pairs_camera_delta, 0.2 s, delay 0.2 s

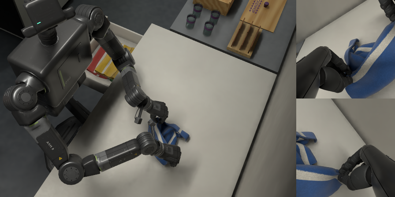R 102 261 1491, 2 50 87, 100 0 -3, 0, tips 18 36 125, 21 50 125, 7 50 126, -12 47 121, -27 49 109. L 53 108 1583, 2 50 86, -100 -4 5, 1, tips 15 -34 125, 21 -51 126, 1 -50 127, -13 -47 122, -27 -49 109. Base. Camera 2287, 4 -50 -87

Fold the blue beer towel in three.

R: position x=+0 y=+0 z=+0 thumb thumb_x=+2 thumb_y=+36 thumb_z=-18 index index_x=-3 index_y=-18 index_z=-9 middle middle_x=-3 middle_y=-12 middle_z=-7 ring ring_x=+0 ring_y=+0 ring_z=+0 little little_x=+0 little_y=+1 little_z=+0 | L: position x=+4 y=-5 z=-3 rotation rx=+0.0 ry=+0.7 rz=+1.3 grip=-1 thumb thumb_x=+5 thumb_y=-38 thumb_z=-18 index index_x=-2 index_y=+20 index_z=-10 middle middle_x=+4 middle_y=+12 middle_z=-6 ring ring_x=+0 ring_y=+0 ring_z=+0 little little_x=+0 little_y=+0 little_z=+0 | base forward=+0 left=+0 turn_left=+0.0
